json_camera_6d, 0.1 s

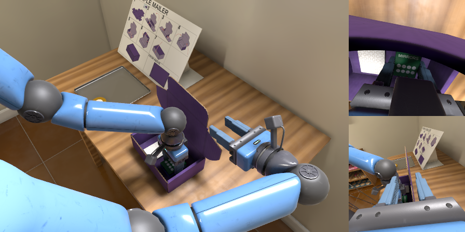R 117 28 624, -56 -44 70, 81 -44 38, 40. L -5 156 840, 0 64 77, 58 62 -52, 54. Base. Camera 774, 0 -64 -77
{"right": {"position": [0.117, 0.028, 0.624], "rotation": [-0.145, -0.781, -0.607, 0.813, -0.443, 0.377], "gripper": 0.040}, "left": {"position": [-0.005, 0.156, 0.840], "rotation": [0.813, -0.450, 0.369, 0.582, 0.625, -0.521], "gripper": 0.054}, "base": [0.000, 0.000, 0.000]}

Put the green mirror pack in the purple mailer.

{"right": {"position": [0.117, 0.028, 0.624], "rotation": [-0.145, -0.782, -0.607, 0.813, -0.443, 0.377], "gripper": 0.040}, "left": {"position": [-0.005, 0.156, 0.839], "rotation": [0.814, -0.451, 0.368, 0.581, 0.624, -0.522], "gripper": 0.069}, "base": [0.000, 0.000, 0.000]}
